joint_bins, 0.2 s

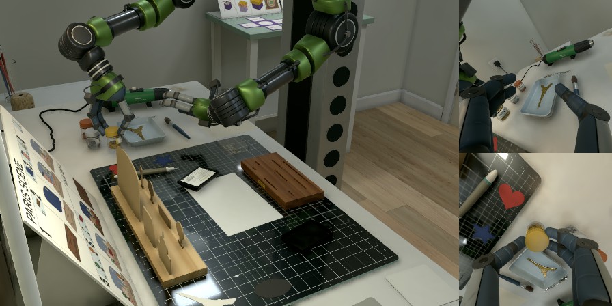R joints -23 32 51 37 -98 68, 553 47 80, 0 0 -100, 70 -71 0, 28, tips 0 -22 144, 12 23 146, -12 23 146. L joints 7 -18 90 59 -92 -51, 374 31 109, 48 -87 -9, -71 -32 -63, 62, tips 0 40 145, 12 -39 147, -12 -39 147. Torso joints 702. Base. Camera 817 1213 634, -40 -78 -47, -89 46 0

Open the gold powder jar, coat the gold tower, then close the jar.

130 109 172 135 116 148 26 128 128 128 128 128 128 128 128 128 128 128 128 128 128 128 125 128 128 128 128 128 128 128 128 128 128 128 128 128
